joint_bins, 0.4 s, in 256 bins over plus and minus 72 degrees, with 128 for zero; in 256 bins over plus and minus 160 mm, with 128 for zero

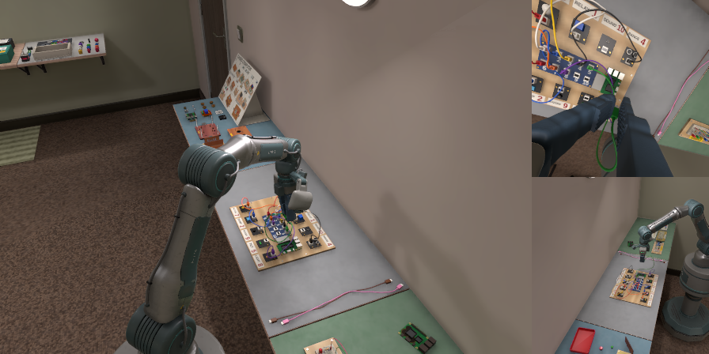R joints -14 29 87 -8 69 -147, 586 109 163, -5 -15 -99, -26 -95 16, 9. Torso joints 81. Base. Camera -148 -598 1063, 54 61 -58, 73 -68 -3

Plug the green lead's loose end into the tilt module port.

126 144 117 146 143 119 20 128 128 128 128
